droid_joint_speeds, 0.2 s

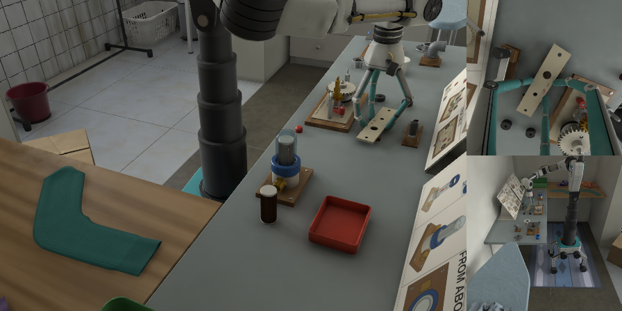R joints 63 44 -80 95 -111 83 64, 487 -155 837, 0 0 -100, -97 23 0, 44, tips 0 -33 199, 21 15 198, -20 15 198. Torso joints 434. Base. Camera 543 -1125 1377, -34 76 -56, 92 38 -5

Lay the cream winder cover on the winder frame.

[0.05, 0.02, 0.02, 0.06, 0.04, 0.07, 0.03, 0.84, 0.000, 0.008, -0.001, 0.005, -0.005, 0.001, -0.007, -0.007, 0.004, 0.000, 0.000, 0.000, 0.00]
